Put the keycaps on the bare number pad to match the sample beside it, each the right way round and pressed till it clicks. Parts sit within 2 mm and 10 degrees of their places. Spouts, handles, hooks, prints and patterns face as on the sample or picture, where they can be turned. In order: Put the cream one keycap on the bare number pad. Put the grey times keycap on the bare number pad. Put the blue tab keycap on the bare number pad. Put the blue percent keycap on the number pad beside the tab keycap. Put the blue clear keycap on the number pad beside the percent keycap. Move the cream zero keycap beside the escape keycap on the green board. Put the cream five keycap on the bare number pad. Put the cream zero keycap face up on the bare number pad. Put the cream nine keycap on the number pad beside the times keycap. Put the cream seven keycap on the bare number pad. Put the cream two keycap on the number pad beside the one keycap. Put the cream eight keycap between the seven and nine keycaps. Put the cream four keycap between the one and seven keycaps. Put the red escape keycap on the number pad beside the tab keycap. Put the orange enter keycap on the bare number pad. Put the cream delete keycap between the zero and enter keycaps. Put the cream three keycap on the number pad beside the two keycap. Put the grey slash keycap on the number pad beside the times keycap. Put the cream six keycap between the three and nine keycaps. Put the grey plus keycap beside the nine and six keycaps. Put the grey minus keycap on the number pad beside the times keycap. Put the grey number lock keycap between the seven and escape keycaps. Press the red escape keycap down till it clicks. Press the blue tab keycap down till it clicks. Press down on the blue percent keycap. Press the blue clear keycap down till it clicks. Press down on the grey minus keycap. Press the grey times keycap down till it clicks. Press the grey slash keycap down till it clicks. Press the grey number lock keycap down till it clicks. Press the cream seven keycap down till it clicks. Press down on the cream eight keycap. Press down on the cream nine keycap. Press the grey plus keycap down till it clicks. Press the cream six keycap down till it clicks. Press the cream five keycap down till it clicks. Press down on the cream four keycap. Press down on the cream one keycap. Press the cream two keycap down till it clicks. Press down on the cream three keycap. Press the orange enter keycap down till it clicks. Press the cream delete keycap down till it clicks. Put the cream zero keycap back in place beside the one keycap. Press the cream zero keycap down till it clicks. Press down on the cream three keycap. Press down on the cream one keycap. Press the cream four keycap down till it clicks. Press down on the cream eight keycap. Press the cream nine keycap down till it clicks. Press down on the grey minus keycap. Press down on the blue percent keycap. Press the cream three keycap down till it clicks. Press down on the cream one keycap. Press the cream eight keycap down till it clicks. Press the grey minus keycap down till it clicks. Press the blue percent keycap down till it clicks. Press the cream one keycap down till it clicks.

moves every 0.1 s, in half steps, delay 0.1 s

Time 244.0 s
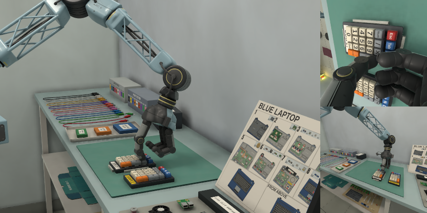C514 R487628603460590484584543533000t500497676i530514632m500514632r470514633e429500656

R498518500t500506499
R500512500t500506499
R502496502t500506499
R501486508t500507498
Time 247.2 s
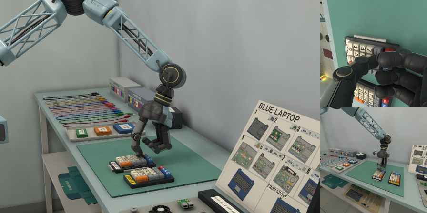C514 R484627612460590484584543533000t500498675i530514632m500514632r470514633e425498660

R497490506e489494507
R492488521
R489498527t500500499
R492518517
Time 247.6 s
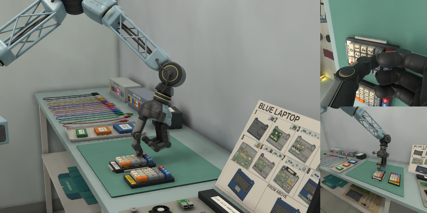C514 R483625615461591485584542533000t500502677i530514632m500514632r470514633e423496662

R496530504t500498500
R500524500
R500522500
R498522498
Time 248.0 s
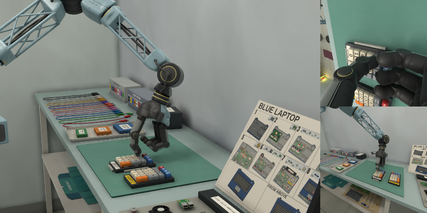C514 R482627616460591484584543533000t500499675i530514632m500514632r470514633e423497662

hold
R496524498t500502501
R498518498
R500500500
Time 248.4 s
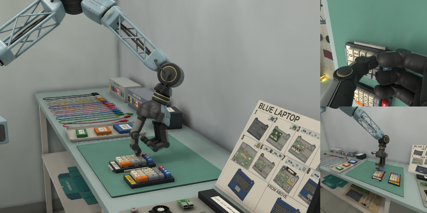C514 R482627616460591485584543533000t500499675i530514632m500514632r470514633e423497662

R494490499
R479490492
R473498489
R481518492t500499500
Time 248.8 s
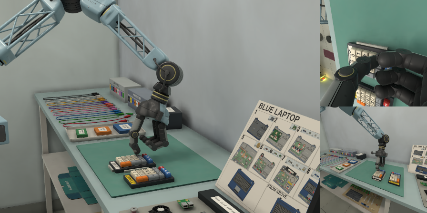C514 R479626615460591485584542533000t500501676i530514632m500514632r470514633e421494661

R494528497
R498524498e509514509
R498522498
hold
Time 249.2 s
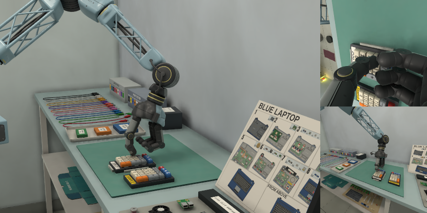C514 R478627614460591485584542533000t500499675i530514632m500514632r470514633e421495662

R498522498t500501501
R498524498
R498518498
R500500500t500502501
R503490494
